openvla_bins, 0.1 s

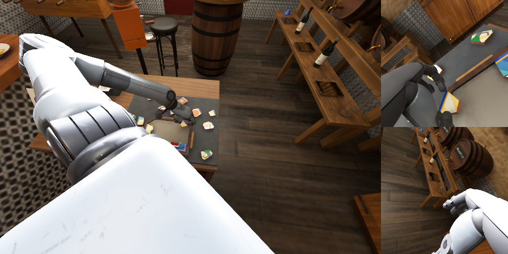R 532 0 198, 0 54 84, 73 -57 37, 96, tips 17 -13 122, 29 106 123, 6 107 125, -18 107 121. L -29 -20 777, 2 53 85, -100 -6 6, 22, tips 17 -20 108, 26 -72 109, 6 -45 64, -14 -42 57. Base. Head 47 57. Camera 1513, 0 -54 -84

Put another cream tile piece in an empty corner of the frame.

128 128 128 128 128 128 255 128 128 128 128 128 128 128 128 128 128 128 128 128 129 130 128 128 128 19 128 128 128 128 128 128 128 128 128 128 128 128 128 128 128 128 128
